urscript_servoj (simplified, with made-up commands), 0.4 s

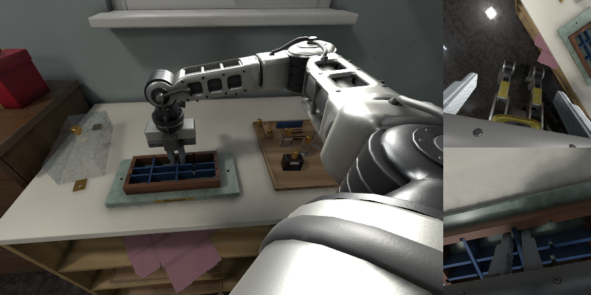R joints 88 53 -96 103 -93 83 90, 441 -243 46, 0 0 -100, -64 -77 0, 14. L joints 148 26 -111 91 140 -98 59, 360 99 379, 0 0 -100, 0 -100 0, 110. Torso joints 297. Base. Head -46 42. Camera 98 -60 427, 52 -53 -67, -72 -70 0
right: servoj([1.5403, 0.9321, -1.6833, 1.8029, -1.6182, 1.4413, 1.5721])
right: rq_move(223)
left: servoj([2.5762, 0.4508, -1.9287, 1.5830, 2.4506, -1.7185, 1.0319])
left: rq_move(0)
set_torso([0.297])
set_base([0.000, 0.000, 0.0000])
set_head([-0.8018, 0.7319])

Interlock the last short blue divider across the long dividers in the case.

right: servoj([1.5712, 0.9494, -1.6620, 1.8151, -1.5916, 1.4803, 1.5638])
left: servoj([2.5763, 0.4508, -1.9290, 1.5846, 2.4503, -1.7173, 1.0325])
set_base([0.000, 0.000, -0.0005])
set_head([-0.8005, 0.7316])
